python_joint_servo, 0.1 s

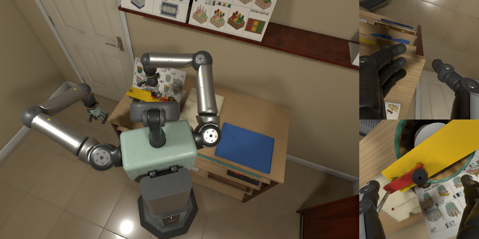R joints 123 12 -115 91 -71 31 142, 548 -40 314, 3 1 -100, 90 44 3, 126, tips 0 -74 145, 23 102 129, 0 74 147, -23 98 133. L joints 117 53 -130 106 -68 10 25, 507 340 171, 1 0 -100, 41 91 0, 40, tips 0 30 145, 23 -28 147, 0 -28 146, -23 -28 147. Torso joints 840. Base. Camera -310 22 1327, 51 -15 -85, -24 -97 3
right.servo_j([2.153, 0.207, -2.013, 1.596, -1.232, 0.533, 2.481])
right.gripper.move(0.126)
right.move_thumb(0.000, -0.074, 0.145)
right.move_index(0.023, 0.102, 0.129)
right.move_middle(0.000, 0.074, 0.147)
right.move_ring(-0.023, 0.098, 0.133)
left.servo_j([2.039, 0.919, -2.273, 1.853, -1.182, 0.174, 0.444])
left.gripper.move(0.040)
left.move_thumb(0.000, 0.030, 0.145)
left.move_index(0.023, -0.028, 0.147)
left.move_middle(0.000, -0.028, 0.146)
left.move_ring(-0.023, -0.028, 0.147)
torso.move(0.840)
base.move(0.000, 0.000, 0.000)

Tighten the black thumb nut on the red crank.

right.servo_j([2.181, 0.192, -2.019, 1.635, -1.241, 0.525, 2.412])
right.gripper.move(0.116)
right.move_thumb(0.000, -0.064, 0.145)
right.move_index(0.023, 0.103, 0.129)
right.move_middle(0.000, 0.067, 0.147)
right.move_ring(-0.023, 0.102, 0.129)
left.servo_j([2.040, 0.921, -2.273, 1.855, -1.182, 0.173, 0.444])
left.move_middle(0.000, -0.028, 0.147)
left.move_ring(-0.023, -0.029, 0.147)
